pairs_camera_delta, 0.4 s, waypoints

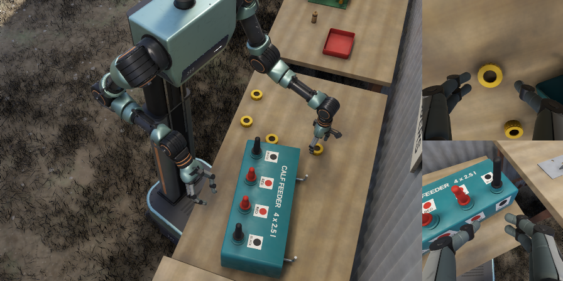R -13 196 1652, 50 79 36, -67 61 -42, 42, tips 0 -31 146, 12 29 147, -12 29 147. L 457 14 1980, 1 59 81, -64 63 -44, 75, tips 0 47 145, 12 -46 147, -12 -46 147. Base. Camera 1685, -3 -58 -81

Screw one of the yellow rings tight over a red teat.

R: position x=-1 y=-1 z=+0 rotation rx=+0.0 ry=+0.1 rz=-0.1 thumb thumb_x=+0 thumb_y=+0 thumb_z=+0 index index_x=+0 index_y=+0 index_z=+0 middle middle_x=+0 middle_y=+1 middle_z=+0 | L: position x=+3 y=+1 z=+4 rotation rx=+0.3 ry=+0.0 rz=-1.4 grip=+1 thumb thumb_x=+0 thumb_y=+0 thumb_z=+0 index index_x=+0 index_y=+0 index_z=+0 middle middle_x=+0 middle_y=+0 middle_z=+0 | base forward=+0 left=+0 turn_left=+0.0
